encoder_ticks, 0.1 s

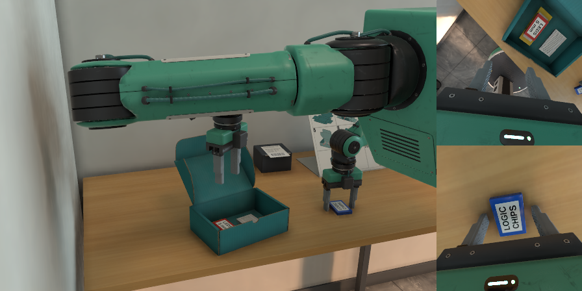R joints 62 36 -104 110 56 -72 101, 428 -132 12, 0 -1 -100, -32 -95 1, 76. L joints 85 70 -100 134 79 -81 91, 397 297 228, 0 0 -100, 43 -90 0, 59. Torso joints 756. Base. Camera -419 788 649, 82 -47 -34, -50 -87 0
2748,2462,866,3298,2683,1234,3196,76,3017,2845,913,3578,2943,1127,3083,59,756,0,0,2048

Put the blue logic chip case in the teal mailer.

2748,2461,867,3298,2683,1234,3195,41,3017,2845,913,3578,2943,1127,3083,59,756,0,0,2048
